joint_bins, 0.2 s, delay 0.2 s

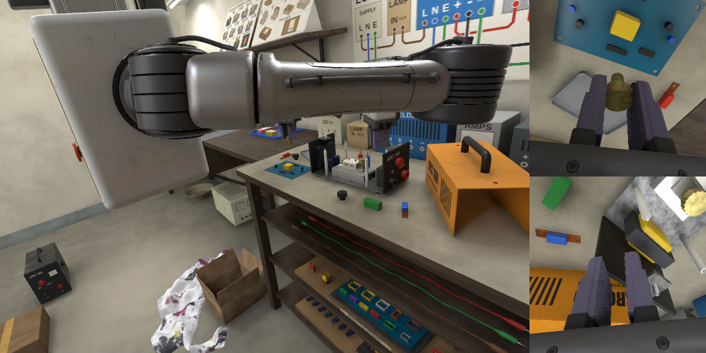R joints 81 35 -85 94 82 -90 94, 559 -159 153, 0 0 -100, 58 81 0, 16. L joints 74 42 -78 97 78 -92 67, 548 221 133, 0 0 -100, -23 97 0, 22. Torso joints 319. Base. Camera -73 -613 395, 47 80 -37, 82 -55 -16

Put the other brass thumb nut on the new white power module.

125 142 124 135 127 134 59 44 134 103 132 114 128 119 194 0 128 128 128 128
